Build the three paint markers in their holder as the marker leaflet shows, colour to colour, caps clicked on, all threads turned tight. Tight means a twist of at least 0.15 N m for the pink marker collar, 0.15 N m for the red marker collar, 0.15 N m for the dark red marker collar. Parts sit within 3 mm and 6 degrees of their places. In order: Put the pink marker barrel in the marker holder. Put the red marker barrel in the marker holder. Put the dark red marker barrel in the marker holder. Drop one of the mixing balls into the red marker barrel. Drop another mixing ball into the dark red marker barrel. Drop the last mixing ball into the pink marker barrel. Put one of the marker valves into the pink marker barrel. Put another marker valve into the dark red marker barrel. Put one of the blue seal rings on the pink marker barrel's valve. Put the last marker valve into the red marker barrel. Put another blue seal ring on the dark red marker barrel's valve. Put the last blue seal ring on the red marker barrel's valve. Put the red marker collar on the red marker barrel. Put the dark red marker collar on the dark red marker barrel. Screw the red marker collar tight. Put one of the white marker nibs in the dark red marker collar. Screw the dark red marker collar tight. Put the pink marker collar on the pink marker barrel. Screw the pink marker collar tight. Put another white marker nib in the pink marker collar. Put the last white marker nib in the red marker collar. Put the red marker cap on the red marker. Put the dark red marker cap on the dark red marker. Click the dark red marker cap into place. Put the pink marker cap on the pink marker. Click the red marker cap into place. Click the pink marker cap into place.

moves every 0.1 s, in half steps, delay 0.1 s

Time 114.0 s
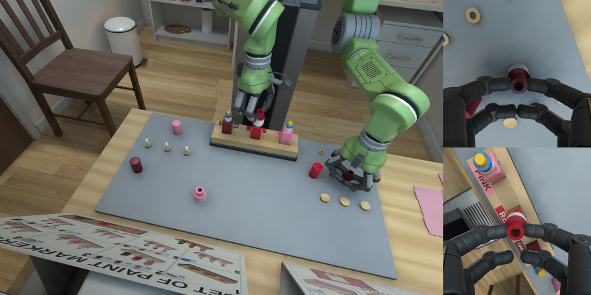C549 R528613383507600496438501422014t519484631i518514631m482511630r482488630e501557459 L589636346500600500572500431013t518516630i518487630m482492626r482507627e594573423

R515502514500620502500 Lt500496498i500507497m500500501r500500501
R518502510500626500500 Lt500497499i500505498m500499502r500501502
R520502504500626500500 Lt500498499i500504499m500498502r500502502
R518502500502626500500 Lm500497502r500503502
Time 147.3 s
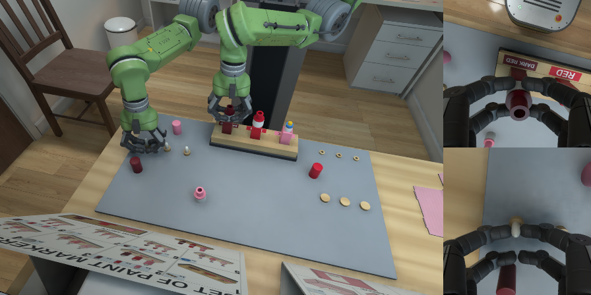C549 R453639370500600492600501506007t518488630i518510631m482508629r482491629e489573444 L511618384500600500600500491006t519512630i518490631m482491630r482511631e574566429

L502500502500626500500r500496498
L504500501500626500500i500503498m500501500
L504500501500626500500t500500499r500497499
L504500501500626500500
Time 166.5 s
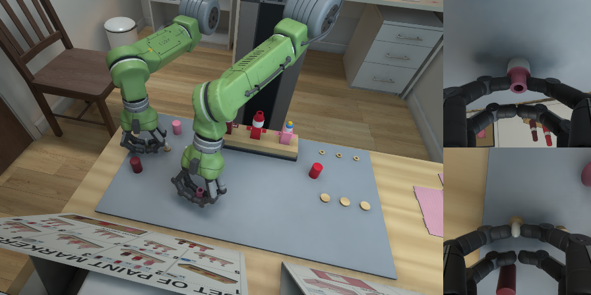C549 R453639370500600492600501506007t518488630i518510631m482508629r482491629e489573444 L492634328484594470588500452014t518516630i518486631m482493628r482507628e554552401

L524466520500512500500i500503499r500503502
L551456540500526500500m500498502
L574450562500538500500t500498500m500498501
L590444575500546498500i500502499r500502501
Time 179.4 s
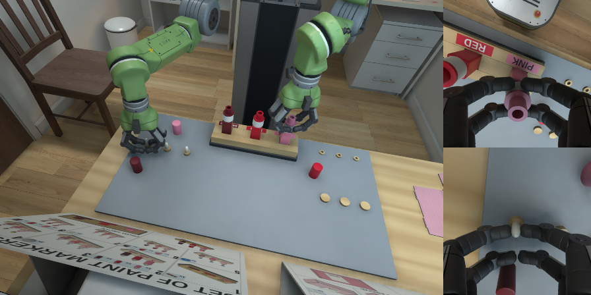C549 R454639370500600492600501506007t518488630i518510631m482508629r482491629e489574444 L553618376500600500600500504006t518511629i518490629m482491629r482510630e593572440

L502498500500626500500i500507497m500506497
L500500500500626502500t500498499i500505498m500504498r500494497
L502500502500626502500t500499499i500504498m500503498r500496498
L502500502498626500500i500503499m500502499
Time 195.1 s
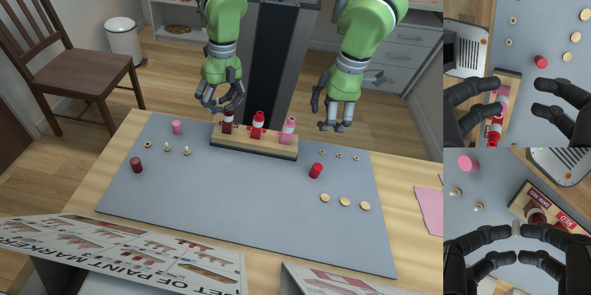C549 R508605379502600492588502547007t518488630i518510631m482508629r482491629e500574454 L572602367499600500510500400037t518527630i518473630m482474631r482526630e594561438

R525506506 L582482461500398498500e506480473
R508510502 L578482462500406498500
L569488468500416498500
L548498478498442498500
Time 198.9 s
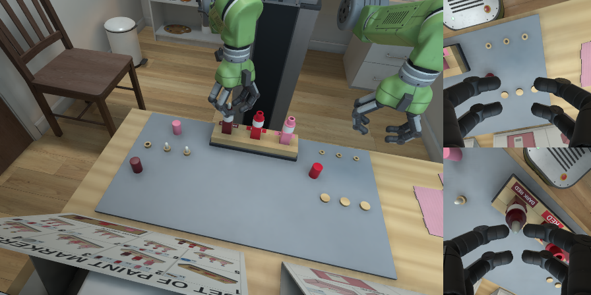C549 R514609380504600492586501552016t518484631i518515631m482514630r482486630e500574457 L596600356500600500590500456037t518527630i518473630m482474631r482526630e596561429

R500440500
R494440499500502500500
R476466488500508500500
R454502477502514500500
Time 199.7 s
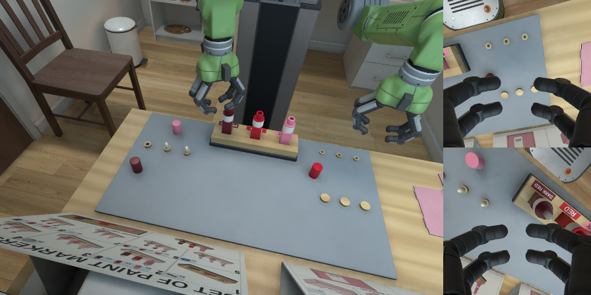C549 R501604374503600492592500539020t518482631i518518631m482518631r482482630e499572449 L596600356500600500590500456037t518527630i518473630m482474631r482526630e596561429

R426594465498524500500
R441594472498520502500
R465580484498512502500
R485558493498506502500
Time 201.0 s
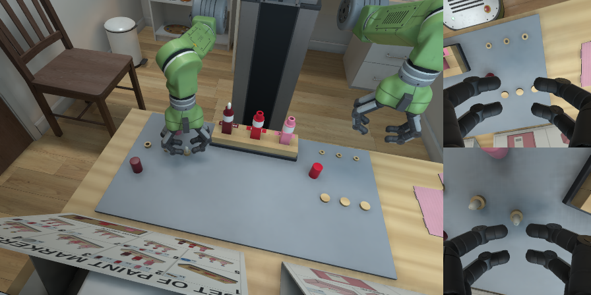C549 R484631364501600492598500520020t518482631i518518631m482518631r482482630e496575446 L596600356500600500590500456037t518527630i518473630m482474631r482526630e596561429

R500538502t500507500i500494499m500495500r500505500
R500526500i500495500m500495500
R500514502500500500500i500495500m500495500r500505500
Rt501500500i500498500m500498500r500502500
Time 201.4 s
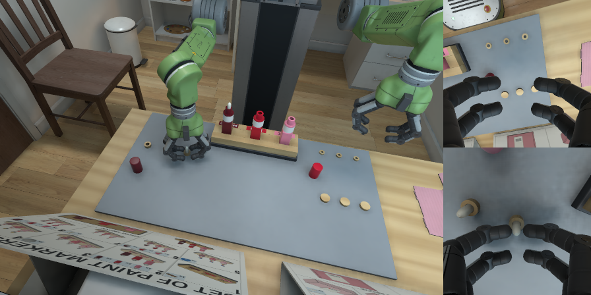C549 R484638364501600491598500519010t518488631i518514630m482514631r482486630e496575446 L596600356500600500590500456037t518527630i518473630m482474631r482526630e596561429

Rt500499499i500498499m500498499r500501499
hold
Rt500501499i500498499m500498499r500502499
hold
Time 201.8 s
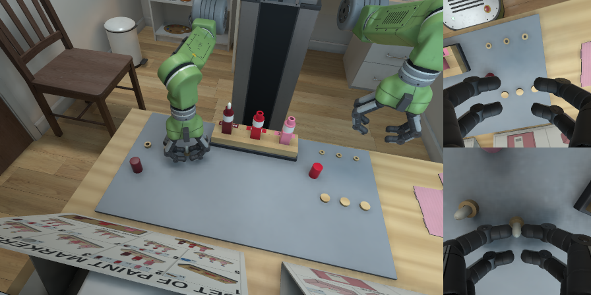C549 R483639364501600491598500519009t518487630i518512630m482512630r482488630e496575446 L596600356500600500590500456037t518527630i518473630m482474631r482526630e596561429

Rr500501500
hold
hold
hold
hold
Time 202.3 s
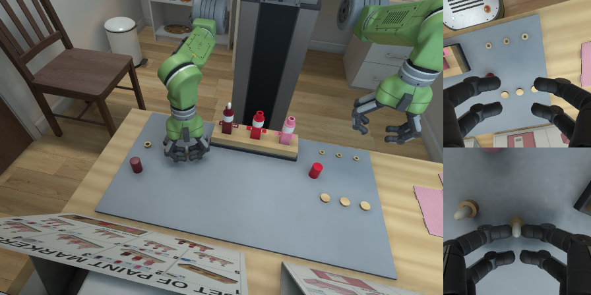C549 R483639364501600491598500519008t519488630i518512630m482510630r482489629e496575446 L596600356500600500590500456037t518527630i518473630m482474631r482526630e596561429

R500496500
R500492500
R500486502
R502480502
R500466502
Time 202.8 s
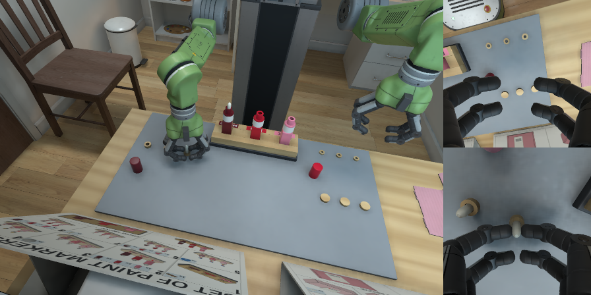C549 R484637364502600491598500519008t519488630i518512630m482510630r482489629e496575446 L596600356500600500590500456037t518527630i518473630m482474631r482526630e596561429

R506452501
R528442504500496500500
R560438507500492500500
R592438512500486500500r500501500
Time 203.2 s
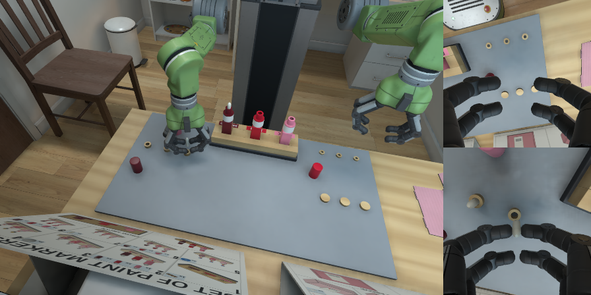C549 R486629364501600491598500520008t519488630i518512630m482510630r482489629e496575446 L596600356500600500590500456037t518527630i518473630m482474631r482526630e596561429

R614440513502484500500
R626442516502482500500
R628444514500482498500i500498500m500499500
R628446516500482498500
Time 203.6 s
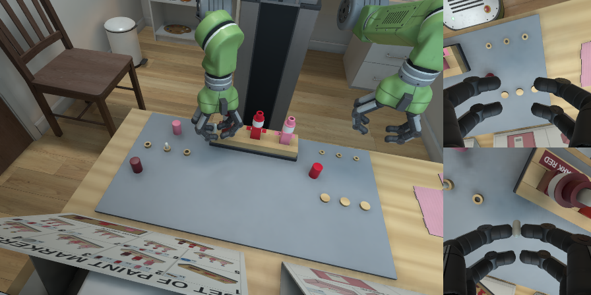C549 R507616367501600491595501530008t519488630i518512630m482510630r482490629e500574446 L596600356500600500590500456037t518527630i518473630m482474631r482526630e596561429

R628444514502482498500
R628444514502482498500t500502500
R626448514500482498500
R620464514500482498500i501498499
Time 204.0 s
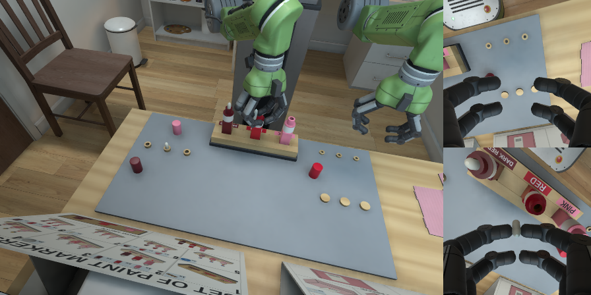C549 R533605369503600492591501542007t519488630i518511631m482509630r482490629e507571442 L596600356500600500590500456037t518527630i518473630m482474631r482526630e596561429

R606482513500484498500
R572508510500490498500
R536528506
R509526504
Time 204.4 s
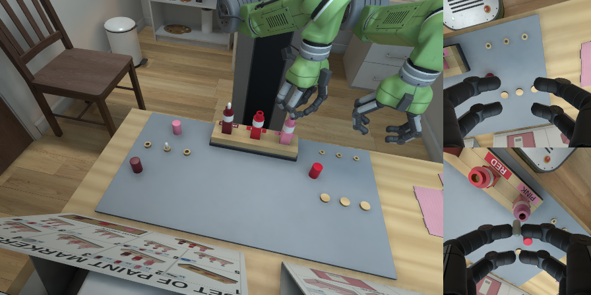C549 R554601371503600492586501551007t519489631i518512631m482509630r482490629e515568437 L596600356500600500590500456037t518527630i518473630m482474631r482526630e596561429

hold
hold
hold
hold
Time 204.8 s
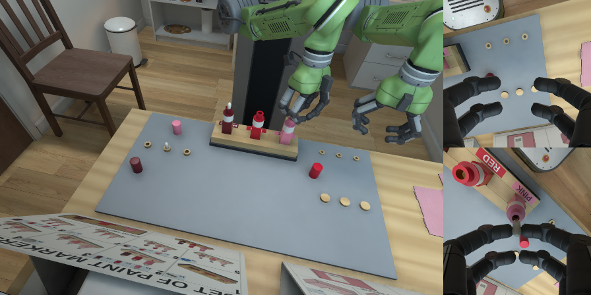C549 R556605372504600492586500552007t519489631i518512631m482509630r482490629e515569438 L596600356500600500590500456037t518527630i518473630m482474631r482526630e596561429

hold
R496508501
R496518501502500500500
R496522501
R498518502
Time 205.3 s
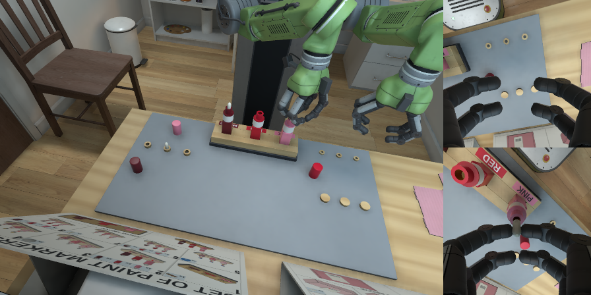C549 R556606372504600493586500552007t519489631i518512631m482509630r482490629e515570438 L596600356500600500590500456037t518527630i518473630m482474631r482526630e596561429

hold
R500502502
hold
hold
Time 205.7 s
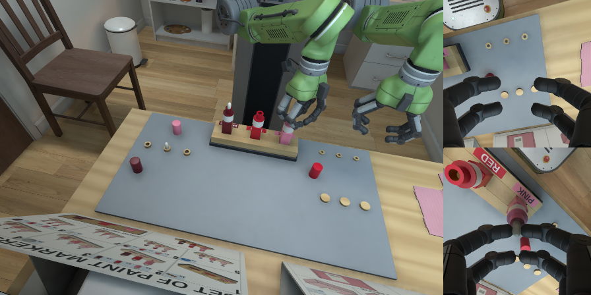C549 R555609372504600493586500551007t519489631i518512631m482509630r482490629e515570438 L596600356500600500590500456037t518527630i518473630m482474631r482526630e596561429

R500502502t500501499i501498499
R500504502t500501500i500499500
R500504502t500499500i500501500m500501500r500499500
Rt500498500i500502500m500502500r500498500
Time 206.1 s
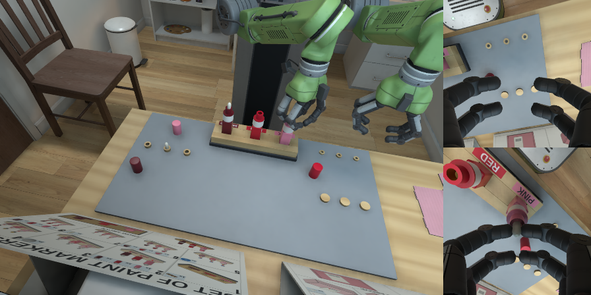C549 R555610371504600493586500552007t519488631i518512631m482509630r482490629e515570439 L596600356500600500590500456037t518527630i518473630m482474631r482526630e596561429

Rt500498500i500502500m500503500r500497500
R498496502t500497500i500503500m500503500r500497500
R498494502t500497500i500503500m500504501r500496501
R499488504t500498500i500502500
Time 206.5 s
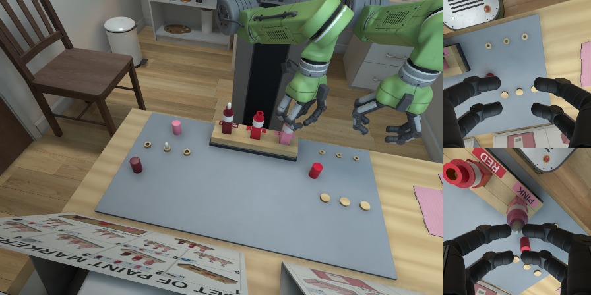C549 R555610371504600493586500552013t519486631i518514631m482512630r482487629e515570439 L596600356500600500590500456037t518527630i518473630m482474631r482526630e596561429

R499472504t500497500i500503500m500505501r500495501
R500454502
R496438501
R487438501
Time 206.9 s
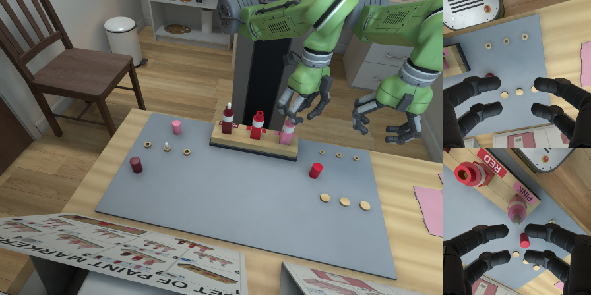C549 R555603371504600493586500552019t519483631i518517631m482517631r482483630e515569438 L596600356500600500590500456037t518527630i518473630m482474631r482526630e596561429

R455458500500504500500
R421484497500508500500
R388508496500512500500
R374524494500514502500
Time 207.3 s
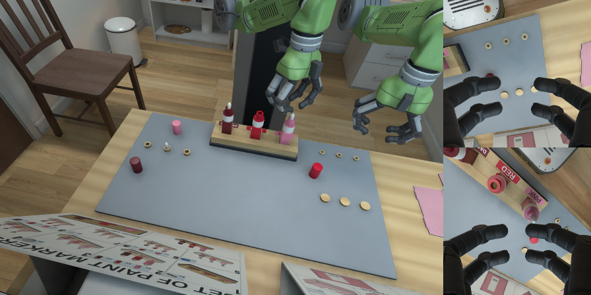C549 R545596371504600493587500548019t519482631i518518631m482518631r482482630e513567437 L596600356500600500590500456037t518527630i518473630m482474631r482526630e596561429

R368534495502516502500
R370538496500516502500
R370540496500514500500
R370540496500514502500
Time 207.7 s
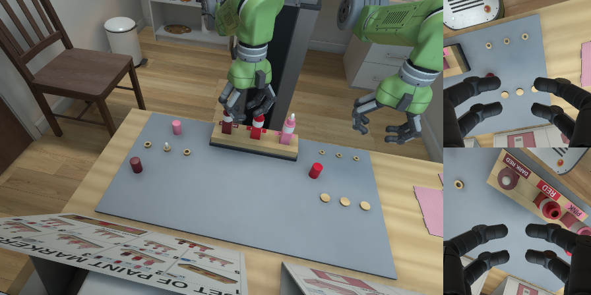C549 R518603369503600492592500539019t519482631i518518631m482518631r482482631e504571443 L596600356500600500590500456037t518527630i518473630m482474631r482526630e596561429

R370538496500516502500
R370540496500516502500
R372546494500514502500
R377552493498514502500
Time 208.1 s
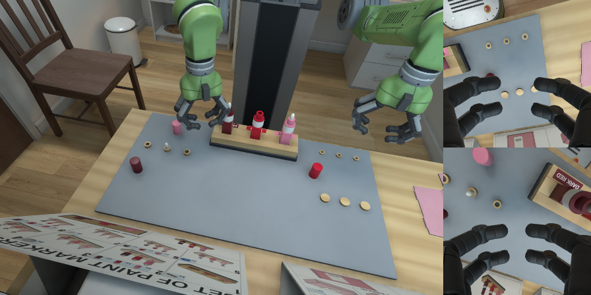C549 R491611368503600493596499529019t519482631i518518631m482518631r482482631e498573446 L596600356500600500590500456037t518527630i518473630m482474631r482526630e596561429

R391566494498514502500
R409576496498512502500
R443572500
R475556501
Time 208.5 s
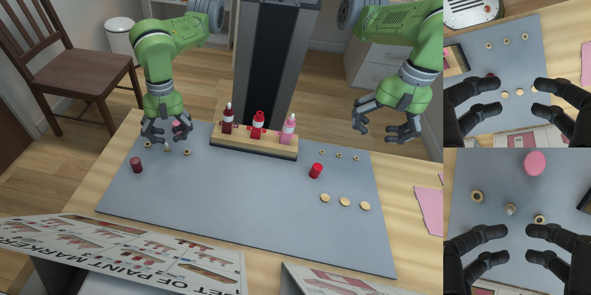C549 R470625367503600492598499521019t519482631i518518631m482518631r482482631e493574445 L596600356500600500590500456037t518527630i518473630m482474631r482526630e596561429

R496530501
R502510500
R502500500
hold
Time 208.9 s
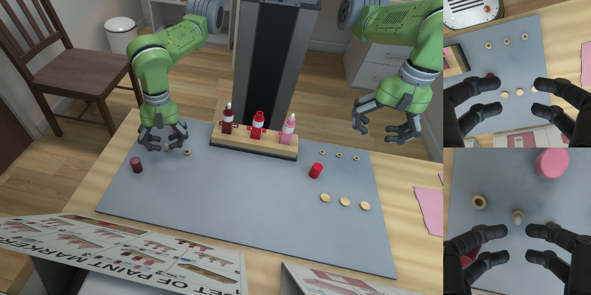C549 R468631367502600491598500520019t519482631i518518631m482518631r482482631e492574445 L596600356500600500590500456037t518527630i518473630m482474631r482526630e596561429

L498500502
L490502500500502500500
R502502502 L478508497500506500500
R503518503500502500500 L461530491500510500500
R504536501t500504500i500497500m500497500r500503500 L445554488500514500500
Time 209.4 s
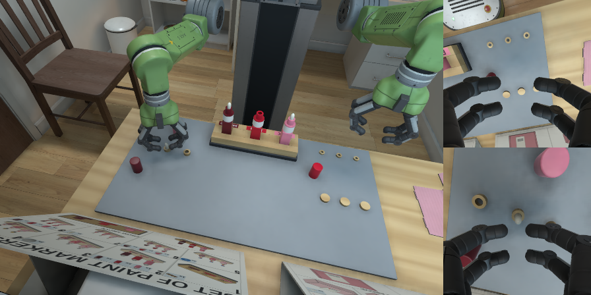C549 R468631367502600491598500520019t519482631i518518631m482518631r482482631e492574445 L594601355500600500589500454037t518527630i518473630m482474631r482526630e595561429

R502538500t500507500i500494500m500495500r500505500 L429572486500516500500
R502528500m500495500 L421580485500518502500
R500512502i500494500m500495500r500505500 L423580485498518502500
R500504502t500498499i500499499m500499499r500501499 L431574487498518502500
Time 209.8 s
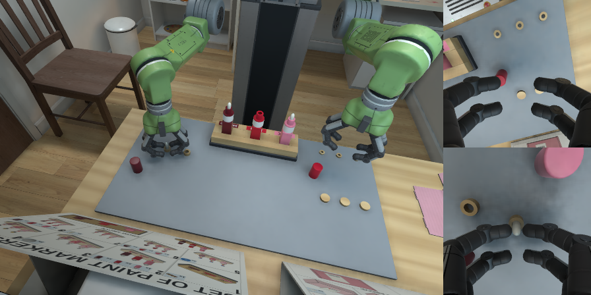C549 R469638367502600492598500520009t519488631i518513631m482514631r482486631e493574445 L580615352500600501584500445037t518527630i518473630m482474631r482526630e593567426

Rt500499499i500498498m500498498r500501499 L452560493498512502500
Rt500501499i500498498m500498499r500502499 L474544498
L492524500
Rt500501500i500498500
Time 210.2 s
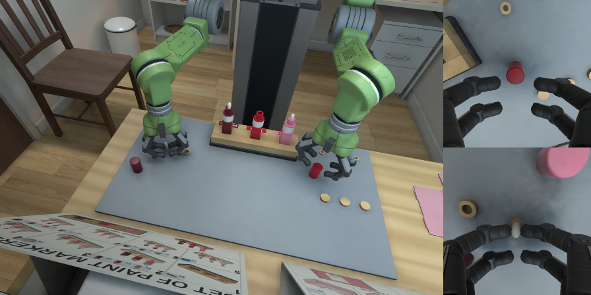C549 R469639367502600491598500520008t519487630i518511630m482511630r482488630e493574446 L570628350500600501578500438037t518527630i518473630m482474631r482526630e590569424

hold
Rt500501500
L500498502500502500500
Rt500501500i500499500
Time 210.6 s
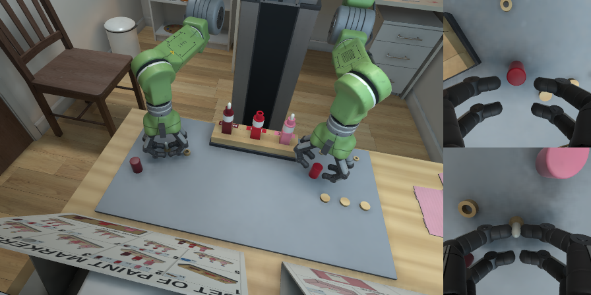C549 R469639367502600491598500520007t519488630i518511630m482510630r482490629e493574446 L570629350500600500579500438037t518527630i518473630m482474631r482526630e590569424

Rt500499500i500501500m500501500r500499500
Rt500498500i500502500m500502500r500498500
Rt500497500i500503500m500503500r500497500
Rt500497500i500503500m500503500r500497500
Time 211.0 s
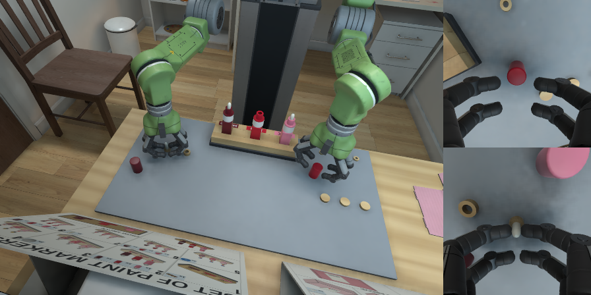C549 R469639367502600491598500520009t519487630i518512631m482511630r482489629e493574446 L570629350500600500578500437037t518527630i518473630m482474631r482526630e590569424

Rt500496500i500505500m500506501r500495501
Rr500495501
hold
Rm500502500
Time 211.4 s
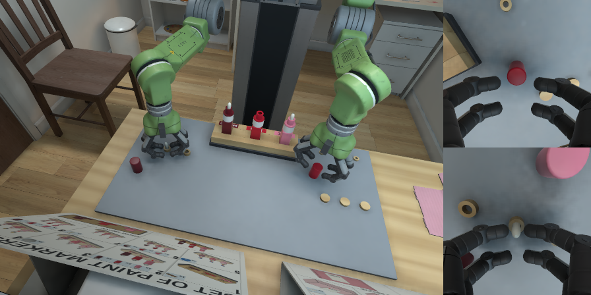C549 R469639367502600491598500520018t519483630i518516631m482516630r482484630e493574446 L570629350500600500578500437037t518527630i518473630m482474631r482526630e590569424

R500496500 L502502500
L500518502
L500534502t500496500i500502500m500503500r500497500
R502498502 L500536502t500494500i500504500m500505500r500495500
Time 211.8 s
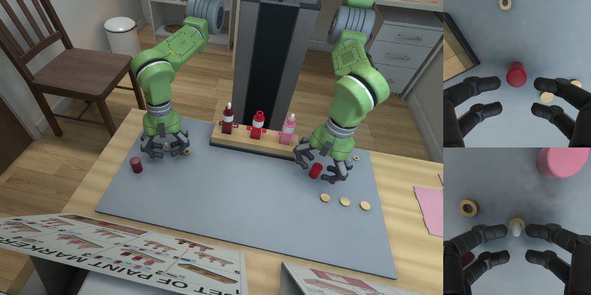C549 R469638367502600491598500520020t519482630i518518631m482518630r482482630e493574445 L569631350500600500578500437037t518526630i518473630m482474631r482526630e590570424

R502496502 L500528502i500504500m500505500
R502482502 L500514502i500504500m500505500r500495500
R499470504 Li500504500m500504500r500496500
R499464504 Lt500499500i500504500
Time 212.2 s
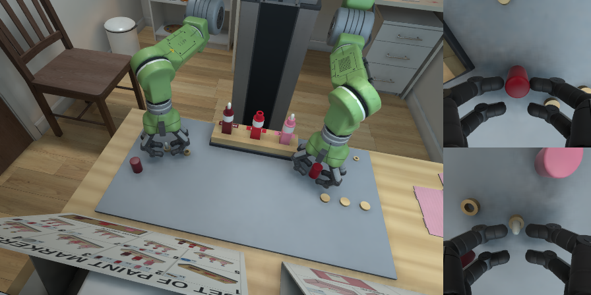C549 R469636367502600491598500520020t519482630i518518631m482518630r482482630e493574446 L569636350500600500578500437027t518521631i518478630m482479631r482521630e590570424

R499468504 Lt500498500i500504500m500502500
R502480502502500500500 Lt500500499i500502499m500503499r500498499
Lm500502499
Lt500499499i500502499m500503499r500497499
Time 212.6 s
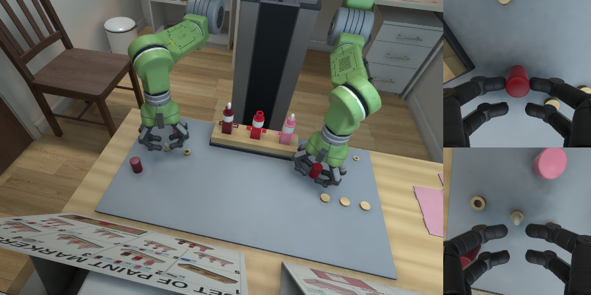C549 R469631367501600492598500519020t519482630i518518631m482518630r482482630e493574446 L569636350500600500578500437024t518520630i518480630m482482630r482518630e590570424

R500498502 Lr500498500
hold
Li500502500r500499500
R502502502 Lm500501500
R502518500 Lt500498500r500499500
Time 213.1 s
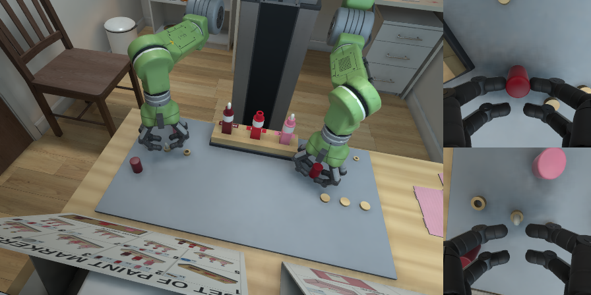C549 R469631367501600492598500520020t519482630i518518631m482518630r482482630e493574445 L569636350500600500578500437024t518520630i518481630m482485630r482516630e590570424

R500534498498500500500t500504500i500497500m500497500r500502500 Li500503500
R500536498t500506500i500495500m500495500r500505500
R500528500i500495500
Rt500504500i500495500m500495500r500505500 Li500502499
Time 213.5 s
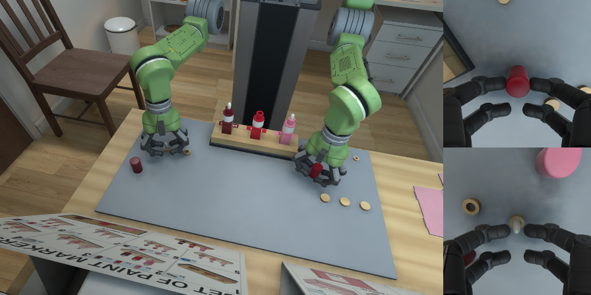C549 R469637367502600492598500520012t519486630i518515631m482515630r482485630e492574445 L569636350500600500578500437023t518520631i518481631m482485630r482515629e590570424

Rt500503500i500496500m500496500r500504500
R502498502t500499499i500498499m500499499r500501499
Rm500499499r500501499
Rt500501499i500497498m500498499r500502499 Lt500499500
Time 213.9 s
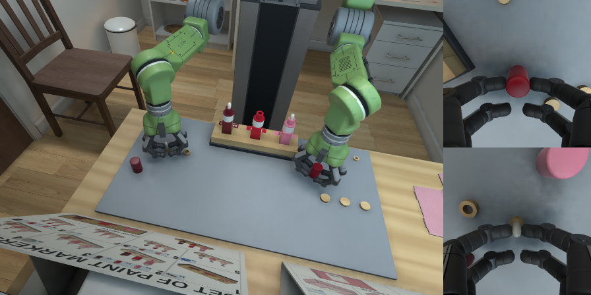C549 R469639367502600491598500519008t519488630i518512631m482511630r482489630e493574446 L569636350500600500578500437023t518520631i518481631m482485630r482515629e590570424

R500498500 Lr500501501
Ri500498500
Lm500499501
hold
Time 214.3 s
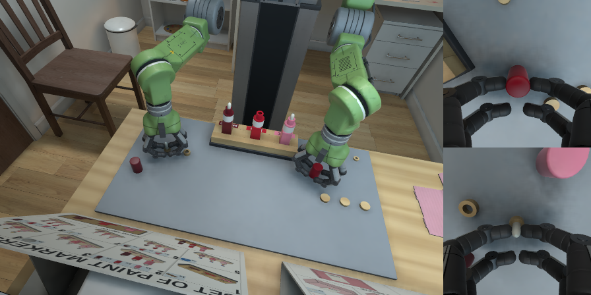C549 R469639367502600491598500520007t519488630i518511631m482509629r482491629e493574446 L569636350500600500578500437023t518520631i518481631m482485630r482516630e590570424

hold
hold
R502496502
R500492502
R500486502
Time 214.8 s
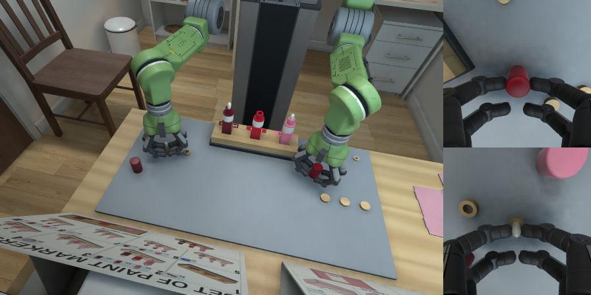C549 R469638367502600491598500519007t519488630i518511631m482509629r482491629e493574446 L569636350500600500578500437023t518520631i518481631m482485630r482516630e590570424

R502480500
R502466500
R503450503
R511436505500498500500
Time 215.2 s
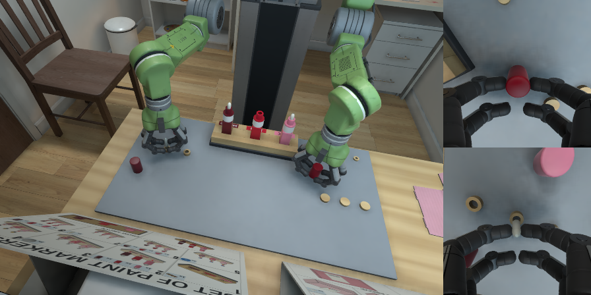C549 R469633367502600491598500519007t519488630i518511631m482509629r482491629e493574446 L569636350500600500578500437023t518520631i518481631m482485630r482516630e590570424

R527428506500496500500
R557424509502490500500
R587426513502486500500
R605432515502484500500
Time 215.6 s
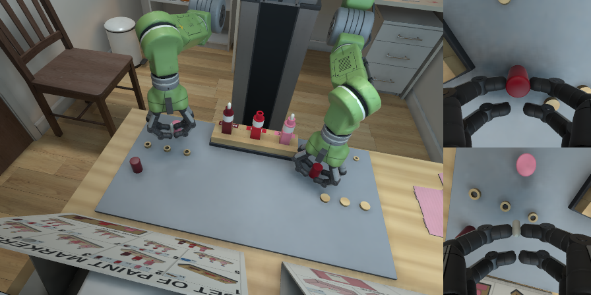C549 R477618368502600491597501524007t519488630i518511631m482509629r482491629e494574446 L569636350500600500578500437023t518520631i518481631m482485630r482516630e590570424

R611438517500484500500
R613444517500482498500
R615446517502482498500
R615448517502482498500
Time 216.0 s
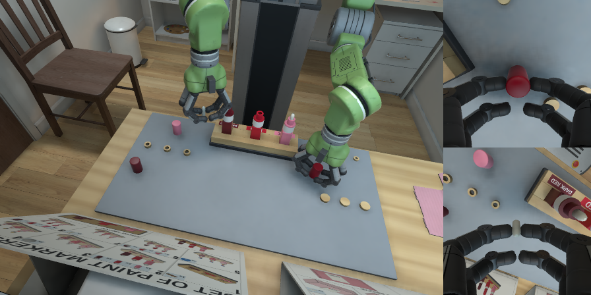C549 R499606371502600491594501535007t519488630i518511631m482509629r482491629e498573449 L569636350500600500578500437023t518520631i518481631m482485630r482516630e590570424

R617450518500482498500e522466495 Le500502498
R617458518500482498500
R613470519502482498500
R593500515502486498500
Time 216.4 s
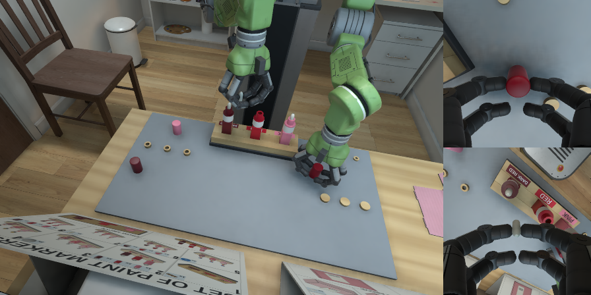C549 R523597375503600492589501546007t519488630i518511631m482509629r482491629e503567448 L569636350500600500578500437023t518520631i518481630m482485630r482516630e590571424

R567526511500490498500
R536544506
R512544503
R500528502
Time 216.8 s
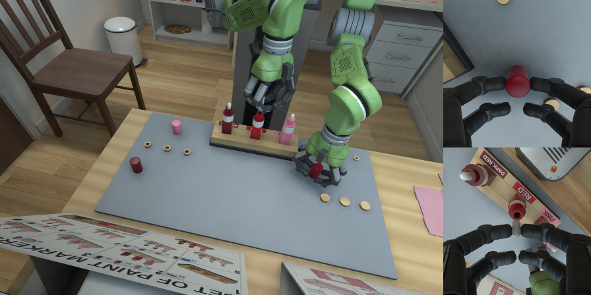C549 R535602376504600493586501552007t519488630i518511631m482509629r482491629e506569446 L569636350500600500578500437023t518520631i518481630m482485630r482516630e590571424

hold
Rt500501500i500497498
hold
R500500502
